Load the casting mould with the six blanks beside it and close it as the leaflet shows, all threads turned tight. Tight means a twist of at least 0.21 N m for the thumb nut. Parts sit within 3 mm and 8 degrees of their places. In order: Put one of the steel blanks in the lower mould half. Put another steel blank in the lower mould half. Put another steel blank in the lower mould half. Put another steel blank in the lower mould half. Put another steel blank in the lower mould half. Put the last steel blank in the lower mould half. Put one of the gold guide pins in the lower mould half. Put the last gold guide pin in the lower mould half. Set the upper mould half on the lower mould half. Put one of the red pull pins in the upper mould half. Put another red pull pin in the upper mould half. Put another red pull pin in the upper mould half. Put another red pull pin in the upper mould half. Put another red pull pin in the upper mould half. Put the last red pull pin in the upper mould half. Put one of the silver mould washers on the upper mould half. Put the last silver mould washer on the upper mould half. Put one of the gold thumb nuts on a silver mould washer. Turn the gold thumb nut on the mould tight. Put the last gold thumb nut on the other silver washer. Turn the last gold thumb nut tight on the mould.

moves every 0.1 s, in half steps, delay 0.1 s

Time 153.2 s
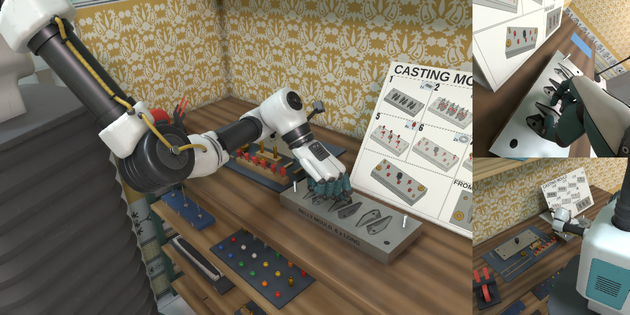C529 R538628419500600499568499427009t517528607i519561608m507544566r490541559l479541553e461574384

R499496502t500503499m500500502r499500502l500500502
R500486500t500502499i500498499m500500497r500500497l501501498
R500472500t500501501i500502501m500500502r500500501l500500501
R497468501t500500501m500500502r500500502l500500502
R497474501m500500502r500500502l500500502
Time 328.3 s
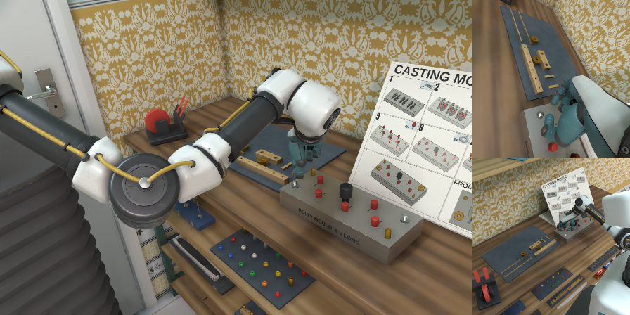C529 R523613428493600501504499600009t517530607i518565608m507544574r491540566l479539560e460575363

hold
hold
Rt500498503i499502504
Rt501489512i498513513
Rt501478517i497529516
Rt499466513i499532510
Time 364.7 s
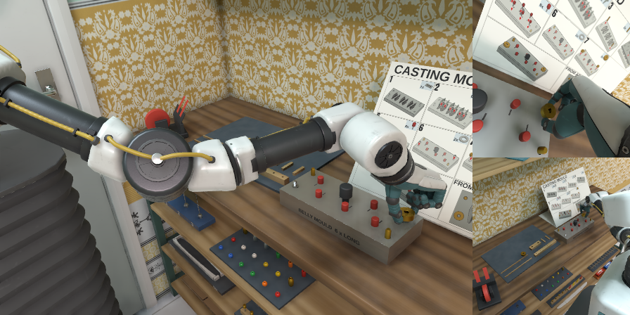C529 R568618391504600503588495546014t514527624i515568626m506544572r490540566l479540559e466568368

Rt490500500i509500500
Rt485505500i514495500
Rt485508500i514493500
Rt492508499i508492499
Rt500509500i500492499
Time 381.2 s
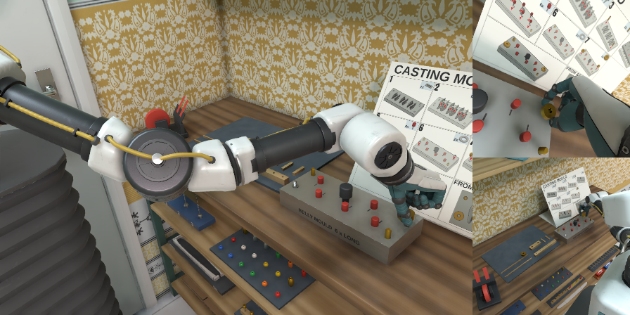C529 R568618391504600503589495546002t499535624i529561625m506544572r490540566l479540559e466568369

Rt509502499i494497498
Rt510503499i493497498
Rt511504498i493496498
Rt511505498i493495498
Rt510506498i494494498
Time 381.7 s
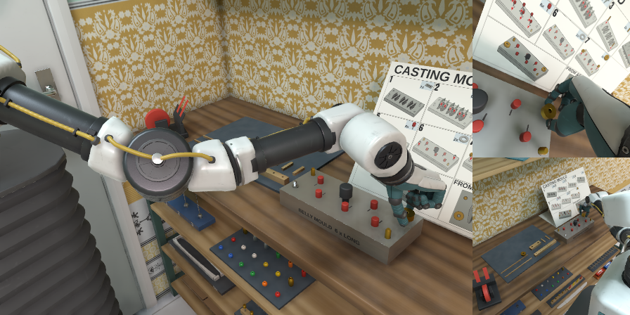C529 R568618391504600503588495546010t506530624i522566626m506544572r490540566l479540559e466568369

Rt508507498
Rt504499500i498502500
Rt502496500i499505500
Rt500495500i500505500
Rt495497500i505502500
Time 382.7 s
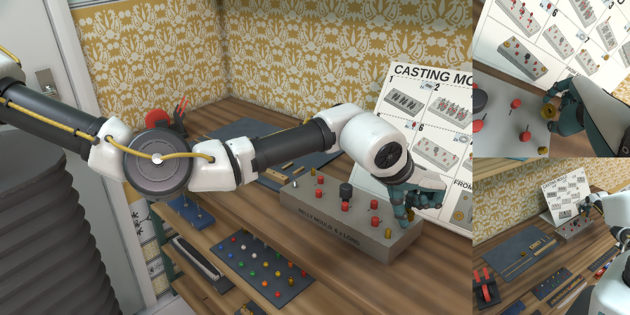C529 R568618391504600503589495546011t498529624i531566626m506544572r490540566l479540559e466568369

Rt507509499i495491498
Rt508505500
Ri496495499
Rt507503500i495496499
Rt508503499i494497498
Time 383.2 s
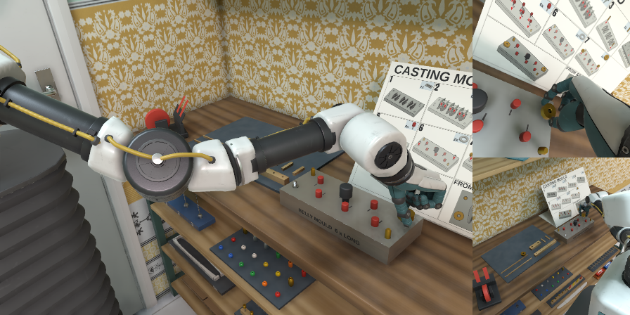C529 R569618391504600503589495546002t500535624i530561625m506544572r490540566l479540559e466568369

Rt510502499i493497498
Rt511503498i493496498
Rt511504498i493495498
Rt511506498i494494498
Ri495494498
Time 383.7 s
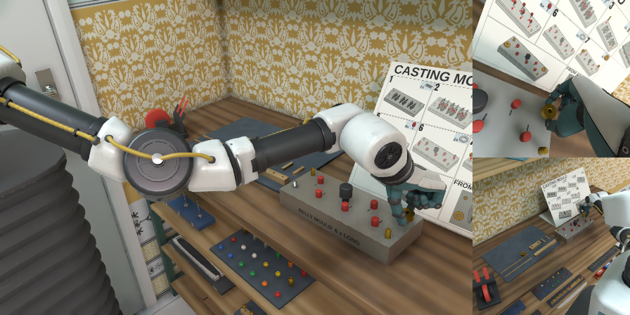C529 R568618391504600503588495546011t508529624i520566626m506544572r490540566l479540559e466568369

Rt505499500i497501500
Rt503497500i499503500
Rt501495500i500505500
Rt497497500i503503500
Rt490500500i509500500
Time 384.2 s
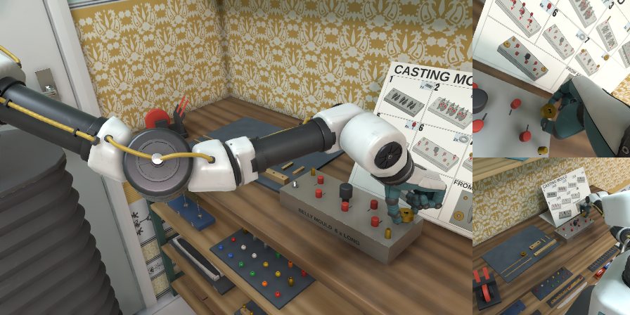C529 R568618391504600503588495546017t515525624i515570625m506544572r490540566l479540559e466568368

Rt485505500i514495500
Rt485508500i514493500
Rt492508500i508492500
Rt500508499i500492499
Rt506509499i495491498
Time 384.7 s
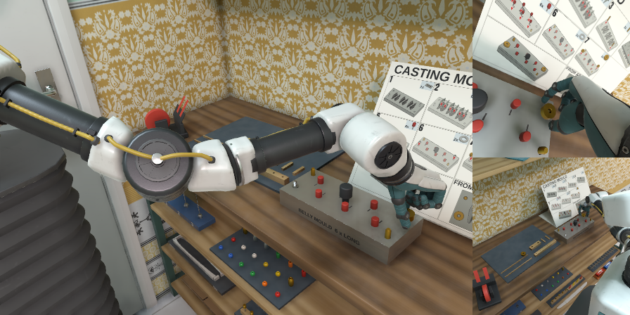C529 R568618391504600503589495546009t497531624i532565626m506544572r490540566l479540559e466568369

Rt507508499i495492498
Rt507504500i496495499
Rt507503500i496496499
Rt508503500i495496499
Rt509502499i494497498
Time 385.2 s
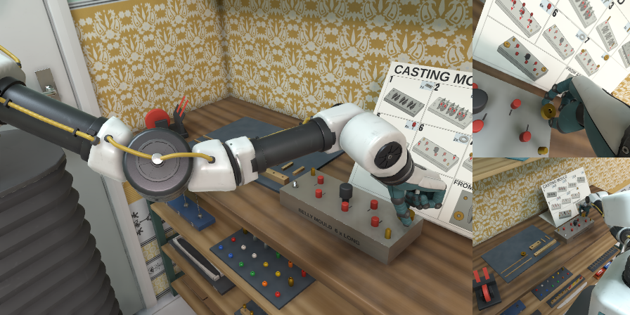C529 R568618391504600503588495546004t501534624i528562626m506544572r490540566l479540559e466568369

Rt511503499i493497498
Rt511504499i492496498
Rt511505498i493495498
Rt510506498i494494498
Rt508507498
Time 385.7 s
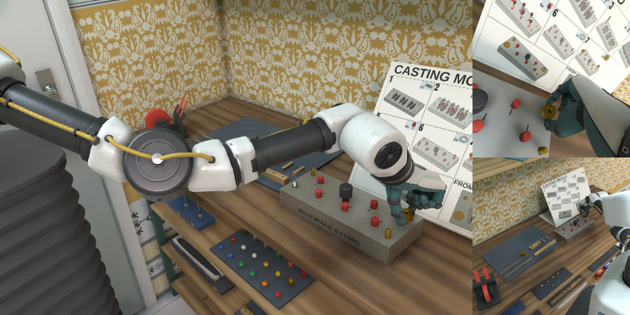C529 R568618391504600503588495546012t510529624i518567626m506544572r490540566l479540559e466568369

Rt503498500i498502500
Rt501495500i499505500
Rt499496500i501504500
Rt494498500i507502500
Rt487503500i512497500
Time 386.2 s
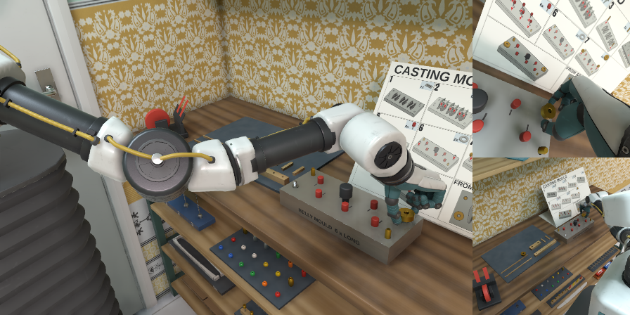C529 R568618391504600503588495546018t513524624i516571625m506544572r490540566l479540559e466568368

Rt485507500i515493500
Rt489509500i511492500
Rt497508500i504493500
Rt504509500i497492499
Rt507509499i494491498
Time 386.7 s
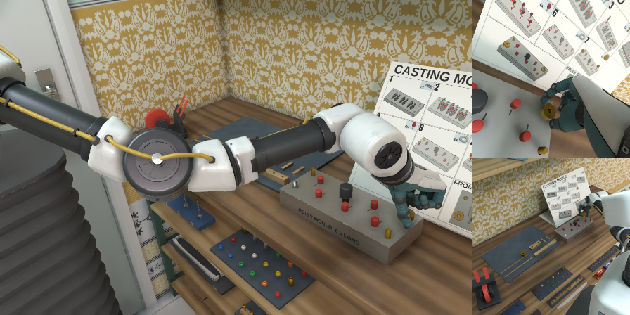C529 R568618391504600503589495546005t498533624i532562626m506544572r490540566l479540559e466568369

Rt507505500i495494499
Rt507504500i496495499
Rt507503499i495496498
Rt509503499i494497498
Rt510503499i493497498
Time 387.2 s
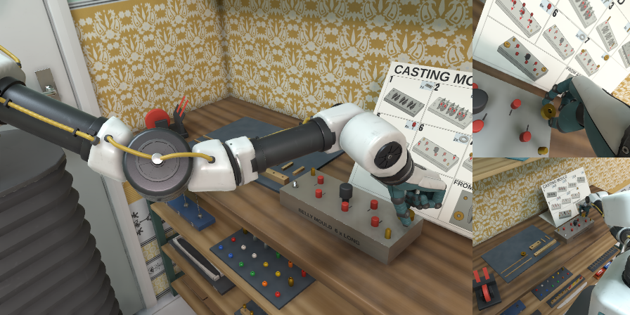C529 R568618391504600503588495546004t501534624i528562626m506544572r490540566l479540559e466568369

R496496499t511503499i493496498
Rt511505498i493495498
Rt510506498i494494498
Rt509507498
Rt504499500i497501500
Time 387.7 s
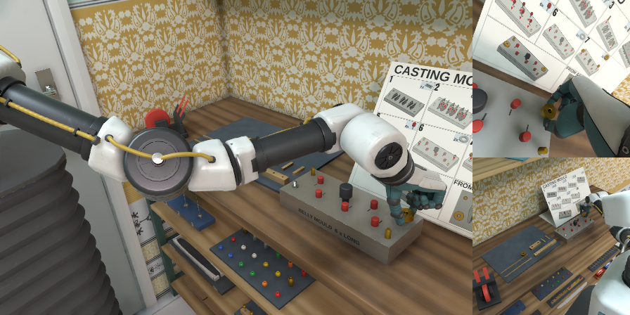C529 R569618391504600503588495546012t510528624i517567626m506544572r490540566l479540559e466568369

Rt503496500i499504500
Rt501496500i500505500
Rt496497500i504503500
Rt489501500i510500500
Rt484505500i514495500
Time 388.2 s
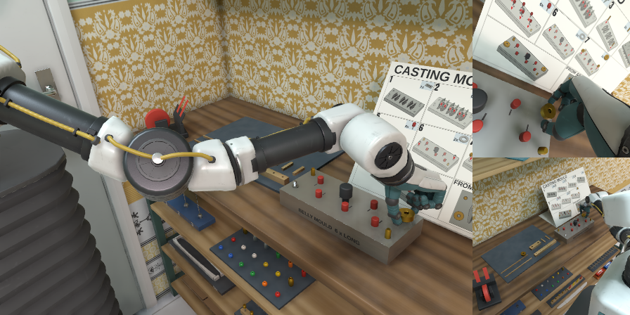C529 R569618391504600503588495546019t512524624i518571626m506544572r490540566l479540559e466568369

Rt486508500i513492500
Rt494509500i507492500
Rt502509499i500492499
Rt507509499i495491498
Rt508505500i495494499
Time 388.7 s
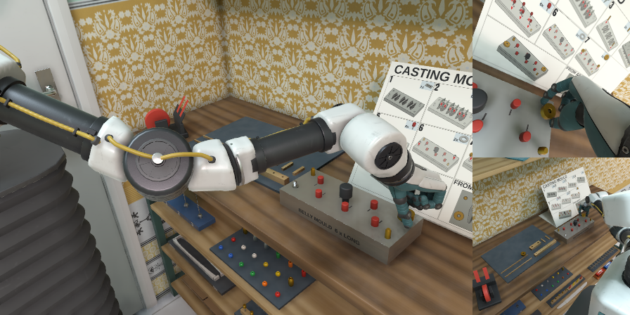C529 R569618391504600503589495546002t499535624i531561625m506544572r490540566l479540559e466568369

Ri495495499
Rt507503500i496496499
Rt508503499i495496498
Rt510503499i494497498
Rt511503499i493497498
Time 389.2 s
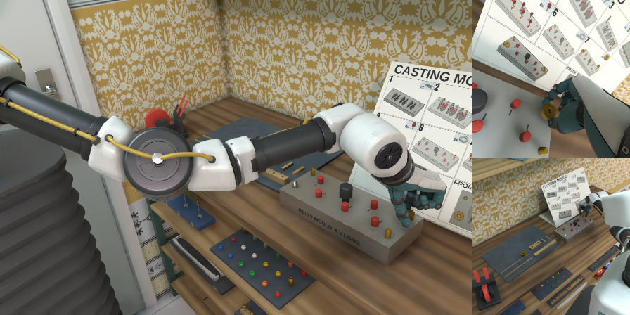C529 R569618391504600503588495546006t502533624i527563626m506544572r490540566l479540559e466568369

Rt511504498i493496498
Rt511505498i493495498
Rt509507498i494494498
Rt505499500i496501500
Rt503498500i498503500
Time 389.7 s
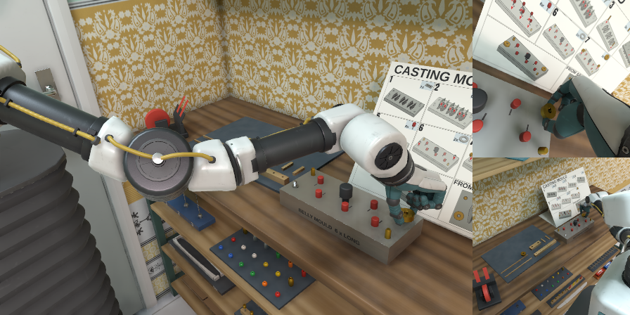C529 R569619391504600503588495546013t513528624i516567625m506544572r490540566l479540559e466568369

Rt502496500i500505500
Rt498497500i502504500
Rt492499500i508501500
Rt486503500i513496500
Rt484507500i514492500
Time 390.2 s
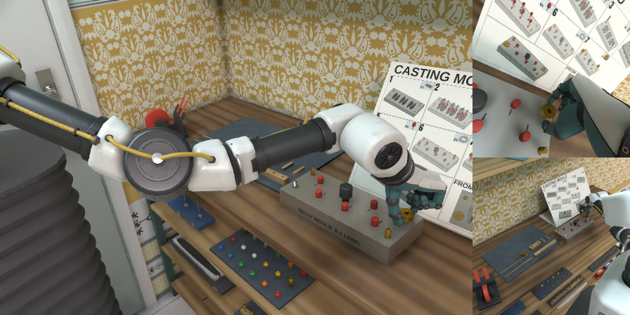C529 R569618391504600503589495546018t509524624i521571626m506544572r490540566l479540559e466568369

Rt490508500i509492500
Rt498509499i502492499
Rt505509499i496492498
Rt507509499i494492498
Rt507504500i496495499
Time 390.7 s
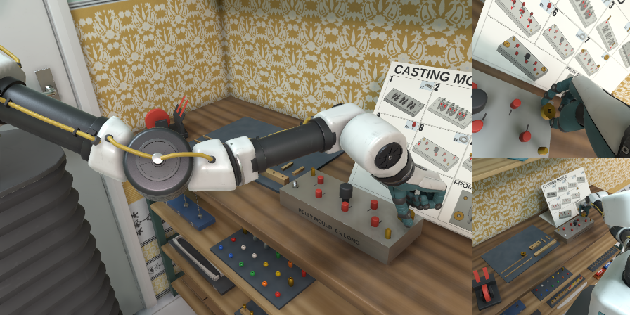C529 R569618391504600503589495546002t499535624i531561625m506544572r490540566l479540559e466568369

Rt507503500i496496499
Rt508503500i496496499
Rt509502499i494497498
Rt510503499i493497498
Rt512503499i493496498
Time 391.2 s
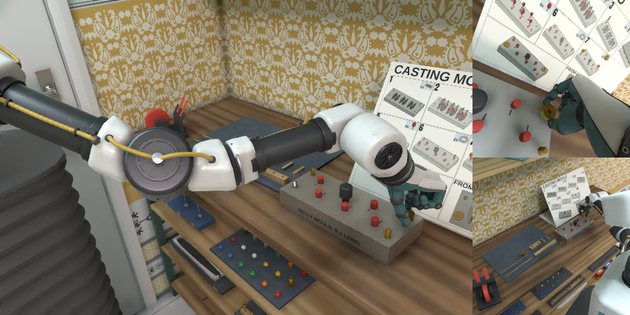C529 R569618391504600503588495546006t502533624i526563626m506544572r490540566l479540559e466568369

Rt511505499i493495499
Rt510506498i494494498
Rt508507498
Rt504499500i498502500
Rt502496500i499505500
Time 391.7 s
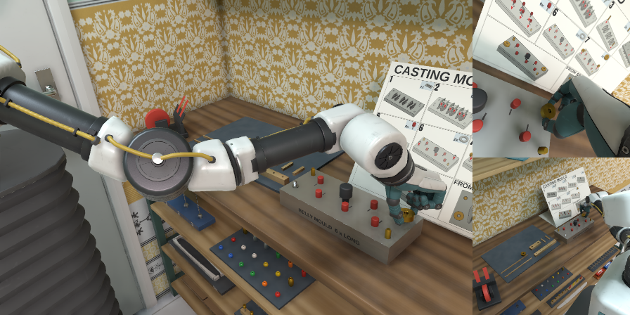C529 R569619391504600503588495546013t513528624i515567625m506544572r490540566l479540559e466568369

Rt500496500i500505500
Rt495497500i505503500
Rt489501500i512498500
Rt485506500i515494500
Rt487508500i512492500
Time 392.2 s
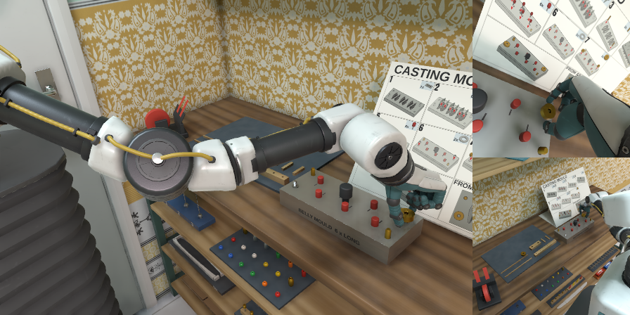C529 R569618391504600503589495546018t506525624i524571626m506544572r490540566l479540559e466568369

Rt495509500i505492500
Rt502509499i498492499
Rt507509499i495491498
Rt507505500i495494499
Rt507504500
Rt507503500i495496499
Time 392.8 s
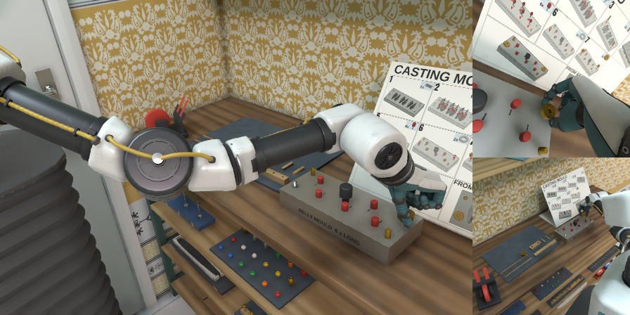C529 R569618391504600503589495546002t500535624i530561626m506544572r490540566l479540559e466568369

Rt509503499i495497498
Rt510503499i494497498
Rt511503499i493496498
Rt511504498i493495498
Rt511506498i494494498
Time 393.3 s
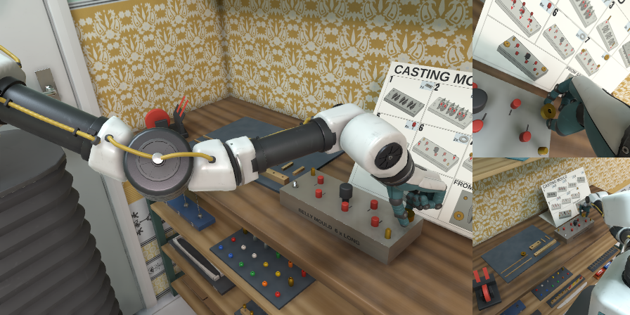C529 R569618391504600503588495546008t504531624i524565626m506544572r490540566l479540559e466568369

Rt509507498i495494498
Rt505499500i496501500
Rt503497500i498504500
Rt501496500i499505500
Rt497497500i503503500
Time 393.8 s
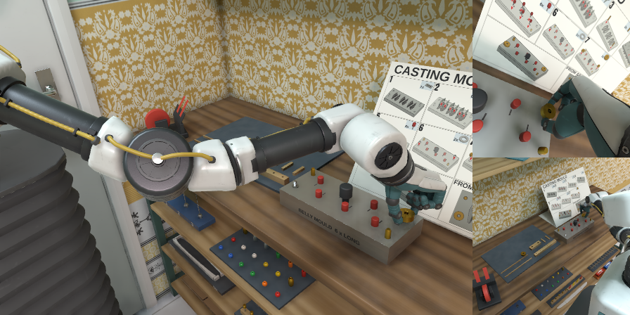C529 R569618391504600503588495546014t514527624i515568626m506544572r490540566l479540559e466568369

Rt490500500i509500500
Rt485504500i514495500
Rt485508500i514493500
Rt492508499i508492499
Rt500509499i500492499
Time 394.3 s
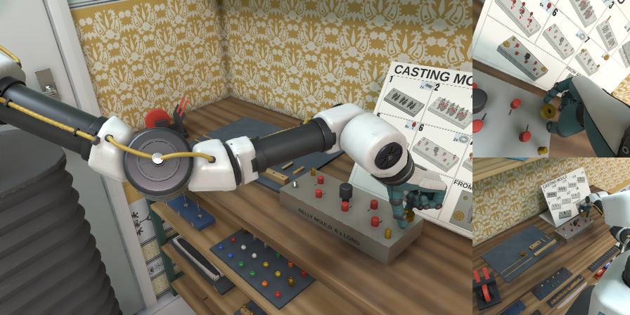C529 R569618391504600503589495546015t502526624i527568626m506544572r490540566l479540559e466568369

Rt506509499i496492498
Rt507508500i495492499
Rt507504500i496495499
Rt507503500i496496499
Rt508503499i495496498
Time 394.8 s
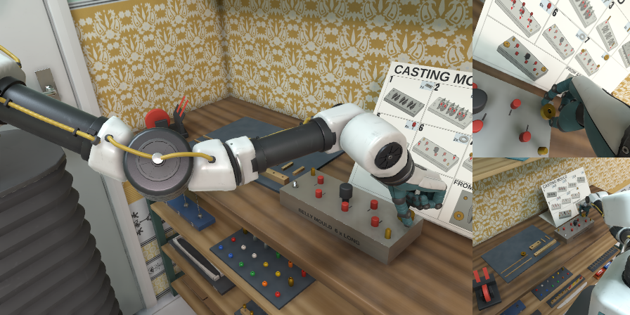C529 R569618391504600503589495546002t500535624i529561626m506544572r490540566l479540559e466568369

Rt509502499i494497498
Rt510503499i493497498
Rt511504499i493496498
Rt511505498i493495498
Rt510506498
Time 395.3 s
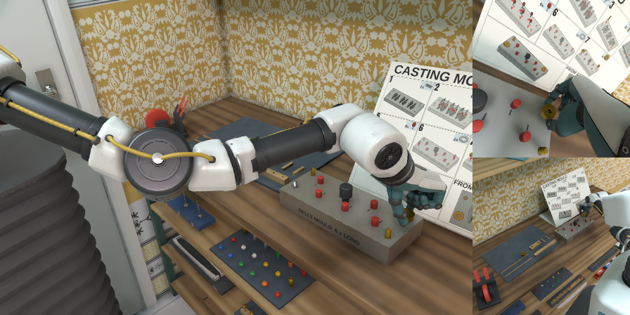C529 R569618391504600503588495546010t506530624i522566626m506544572r490540566l479540559e466568369

Rt508507498i496493498
Rt503498500i498502500
Rt502495500i499505500
Rt499496500i501505500
Rt494498500i507502500
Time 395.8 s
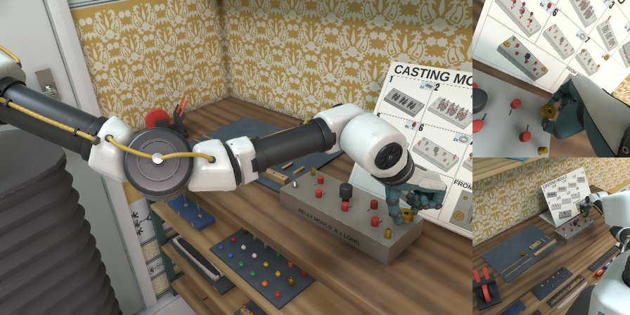C529 R569618391504600503588495546014t513527624i515568625m506544572r490540566l479540559e466568369

Rt487503500i512497500
Rt485507500i514493500
Rt489509500i510492500
R494496500t497509500i503493500
Rt504509500i497492499
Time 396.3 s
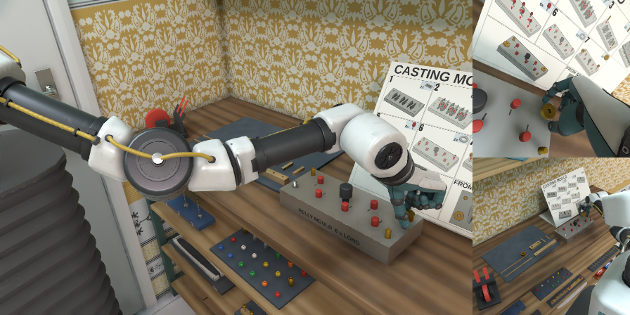C529 R569618391504600503589495546010t498529624i531565626m506544572r490540566l479540559e466568369

Rt507509499i495491498
Rt507504500i496494499
hold
hold
Rt506504500i496495498
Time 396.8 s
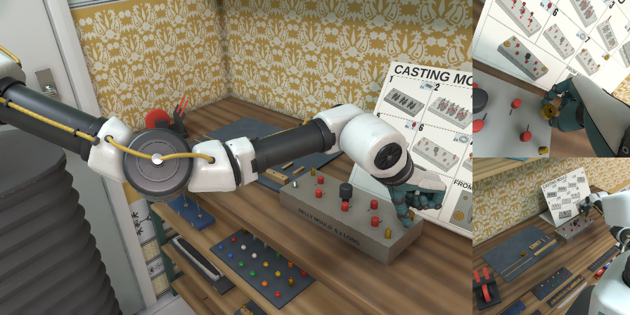C529 R568619391504600503589495546002t500535624i529561626m506544572r490540566l479540559e466568369

hold
Rt507503499i496496498
hold
Ri497495498
hold
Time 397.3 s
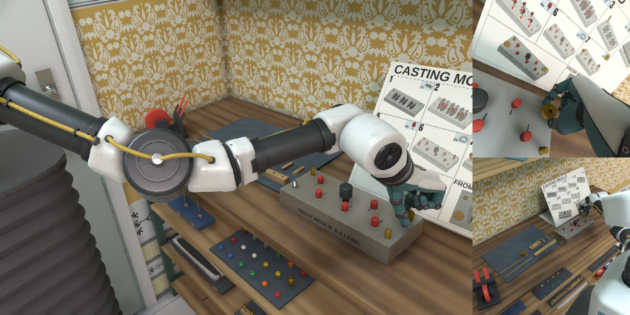C529 R568619391504600503588495546005t502533624i527563626m506544572r490540566l479540559e466568369

Rt504506499
Rt501501500i500499499
Rt498497500i502503500
Rt498495500i502504500
Rt501494500i498505500
Rt507494500i493505500
